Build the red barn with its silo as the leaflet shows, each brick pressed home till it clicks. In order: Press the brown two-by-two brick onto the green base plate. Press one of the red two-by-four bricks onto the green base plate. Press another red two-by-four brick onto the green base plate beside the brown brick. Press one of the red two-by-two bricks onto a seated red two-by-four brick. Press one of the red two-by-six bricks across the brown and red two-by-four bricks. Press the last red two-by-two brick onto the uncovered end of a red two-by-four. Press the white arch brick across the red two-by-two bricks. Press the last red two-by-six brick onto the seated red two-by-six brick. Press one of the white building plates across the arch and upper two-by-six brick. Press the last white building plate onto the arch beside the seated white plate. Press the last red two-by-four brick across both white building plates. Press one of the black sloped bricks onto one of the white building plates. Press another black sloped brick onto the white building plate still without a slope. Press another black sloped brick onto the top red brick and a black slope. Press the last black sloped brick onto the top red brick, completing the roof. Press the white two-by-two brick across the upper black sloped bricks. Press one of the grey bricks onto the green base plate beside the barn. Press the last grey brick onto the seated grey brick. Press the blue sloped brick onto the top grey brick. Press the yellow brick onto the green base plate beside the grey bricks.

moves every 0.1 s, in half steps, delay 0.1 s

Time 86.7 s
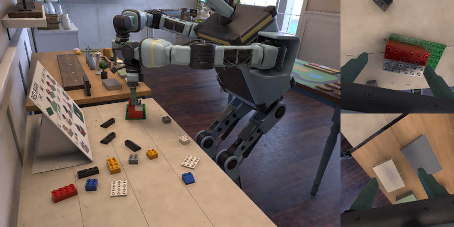C526 R438600600500600500401500488077e476547668 L461617526500600499492501600110e529558492

L563516406501516499500
L562516407500514500500
L563514409500514500500
L563514409500516497500
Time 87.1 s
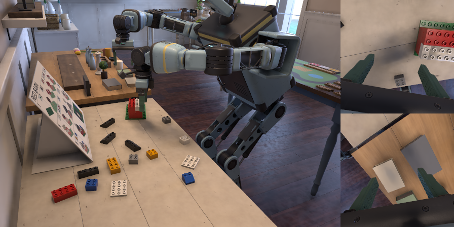C526 R438600600500600500401500488077e476547668 L474619506499600500503500600087e542558471

L562514407500516497500
L562514407500516500500
L563514409500514500500e579502445
L563514409500514500500e576502453
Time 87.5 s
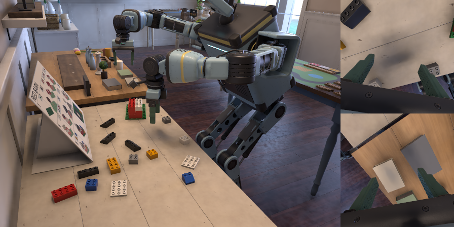C526 R438600600500600500401500488077e476547668 L487622487500600500515500599087e558559457

L562512407500516500500e576504459
L562514407500516500500e576506464
L562514407499514499500e575508470
L563512409499514499500e572508476
